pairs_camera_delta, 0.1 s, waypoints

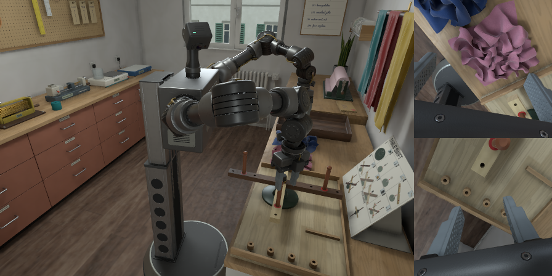R 258 150 872, -1 88 48, 91 -19 36, 50. L 505 -153 1448, 0 89 45, 42 41 -81, 110. Base. Camera 789, 0 -89 -45

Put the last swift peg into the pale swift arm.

R: position x=+0 y=+15 z=-5 rotation rx=-1.1 ry=+0.1 rz=-0.3 | L: position x=+1 y=+0 z=+0 | base forward=+0 left=+0 turn_left=+0.0
